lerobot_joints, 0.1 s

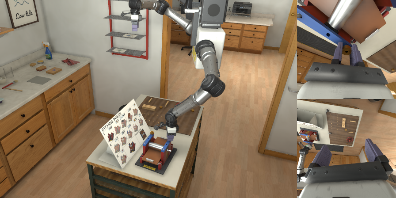R joints 122 21 -99 79 -62 98 -123, 544 -87 699, 0 0 -100, 0 -100 0, 94. L joints -14 86 -37 104 67 -42 33, 264 545 155, 2 0 -100, 14 -99 0, 23. Torso joints 748. Base. Camera 345 1841 1195, 4 -86 -50, -100 -5 1
{"right_j1.pos": 121.7, "right_j2.pos": 21.3, "right_j3.pos": -99.3, "right_j4.pos": 79.2, "right_j5.pos": -61.6, "right_j6.pos": 98.2, "right_j7.pos": -122.5, "right_grip.pos": 100, "left_j1.pos": -13.7, "left_j2.pos": 85.5, "left_j3.pos": -36.8, "left_j4.pos": 103.6, "left_j5.pos": 67.4, "left_j6.pos": -41.8, "left_j7.pos": 32.5, "left_grip.pos": 25, "t1.pos": 748.3, "forward.pos": 0.0, "left.pos": 0.0, "turn_left.pos": 0.0}

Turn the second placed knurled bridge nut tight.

{"right_j1.pos": 121.7, "right_j2.pos": 21.3, "right_j3.pos": -99.3, "right_j4.pos": 79.2, "right_j5.pos": -61.6, "right_j6.pos": 98.2, "right_j7.pos": -122.5, "right_grip.pos": 100, "left_j1.pos": -12.4, "left_j2.pos": 85.4, "left_j3.pos": -38.0, "left_j4.pos": 103.6, "left_j5.pos": 67.0, "left_j6.pos": -42.5, "left_j7.pos": 6.5, "left_grip.pos": 0, "t1.pos": 748.3, "forward.pos": 0.1, "left.pos": 0.1, "turn_left.pos": 0.0}
